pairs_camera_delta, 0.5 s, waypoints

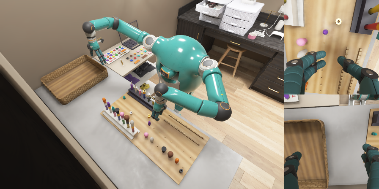R -332 -270 1140, 2 64 77, 74 51 -45, 126, tips 0 -75 146, 12 74 147, -12 74 147. L 103 131 953, 3 66 75, 63 -60 50, 24, tips 0 21 145, 12 -20 146, -12 -20 147. Base. Camera 955, -2 -64 -76

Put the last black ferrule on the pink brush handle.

R: position x=+0 y=+0 z=+0 rotation rx=+0.1 ry=+0.0 rz=+0.0 index index_x=+0 index_y=+0 index_z=+0 middle middle_x=+0 middle_y=+0 middle_z=+0 | L: position x=+74 y=+164 z=-91 rotation rx=+0.4 ry=-0.6 rz=-0.8 grip=-1 thumb thumb_x=+0 thumb_y=+0 thumb_z=+0 index index_x=+0 index_y=+0 index_z=+0 middle middle_x=+0 middle_y=-1 middle_z=+0
